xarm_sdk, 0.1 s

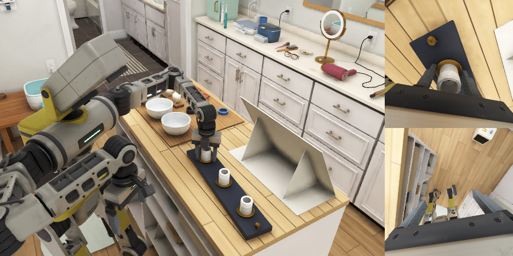R 359 -161 211, 0 0 -100, 0 -100 0, 110. L 362 345 40, 0 0 -100, 98 21 0, 59. Base. Camera 772 -632 881, -36 75 -55, 90 44 0
right.set_servo_cartesian([359.4, -161.1, 210.9, -180.0, 0.0, -0.1])
right.set_gripper_position(850)
left.set_servo_cartesian([361.6, 345.3, 39.5, 179.8, 0.0, 102.0])
left.set_gripper_position(455)
base.move(0.0, 0.0, 0.0)

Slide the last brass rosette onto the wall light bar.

right.set_servo_cartesian([359.5, -161.1, 210.9, -180.0, 0.0, 0.0])
left.set_servo_cartesian([361.3, 345.4, 39.5, 179.9, -0.1, 102.0])
left.set_gripper_position(373)
